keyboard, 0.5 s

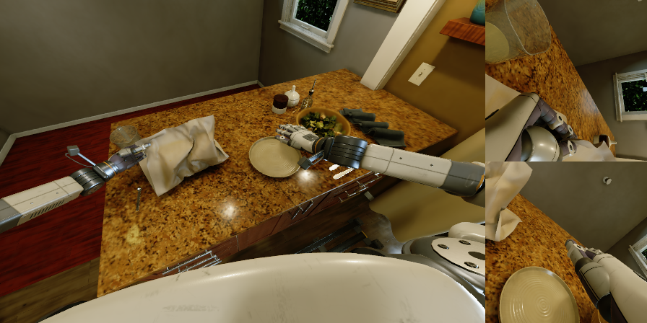R 178 463 390, -11 96 25, -41 -27 87, 28, tips 56 104 74, 26 140 101, 4 153 102, -18 145 98, -40 122 85. L -386 479 446, 87 -12 48, 36 -50 -79, 0, tips 13 -41 125, 20 -51 126, 5 -49 126, -12 -47 122, -28 -90 109. Base. Head -9 53. Camera 1597, 0 80 60, 100 0 0

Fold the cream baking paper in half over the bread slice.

L> d25 w17 e2 B 0 0 2.3
